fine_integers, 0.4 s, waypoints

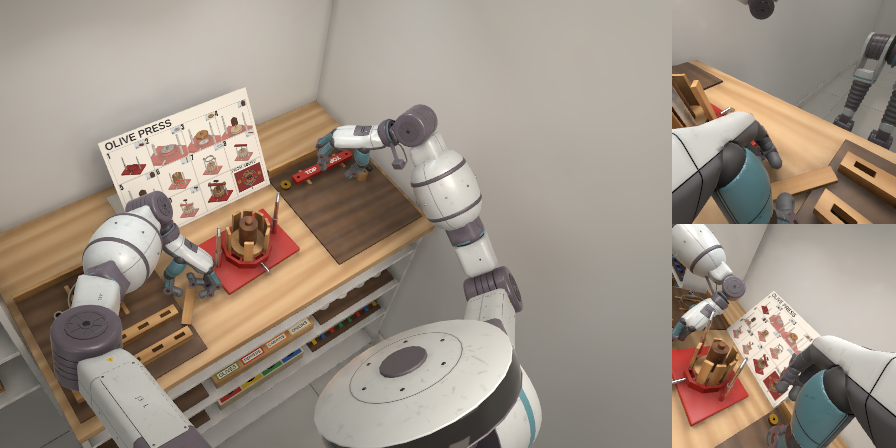R 655 -454 260, 14 10 -99, 81 57 17, 45, tips 22 25 153, 34 90 155, 9 91 154. L 647 -19 19, -31 33 -90, 54 84 12, 21, tips 24 -29 133, 25 -88 135, 9 -54 92. Base. Camera -51 316 1430, 39 -45 -80, -60 -79 15
65499,-45375,25974,14050,27095,2341,4541,2159,2482,15316,3403,9032,15466,899,9094,15440,64707,-1881,1912,-7316,-26273,-3328,2131,2412,-2911,13308,2498,-8766,13524,892,-5398,9236,0,0,0

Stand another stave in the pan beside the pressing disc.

65490,-45348,26107,14045,27086,2347,4536,2144,2476,15317,3405,9027,15469,897,9101,15436,64807,-1910,498,-7313,-26407,-3398,1334,2412,-3411,13308,2621,-8085,13525,893,-5400,9247,-3,18,3
